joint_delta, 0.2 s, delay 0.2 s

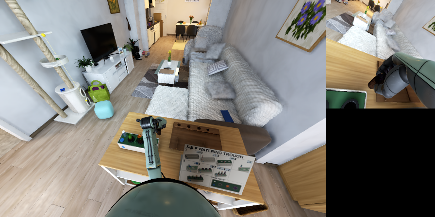R joints -11 14 112 -26 -95 37, 638 34 207, 2 0 -100, 83 -56 1, 26, tips 19 32 148, 31 77 150, 8 78 149, -13 52 68. Torso joints 705. Base. Camera 137 0 930, 71 0 -70, 0 -100 0

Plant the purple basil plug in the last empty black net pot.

R408447535460474574485t501507499i500496498m500497499r500500500 B500500500
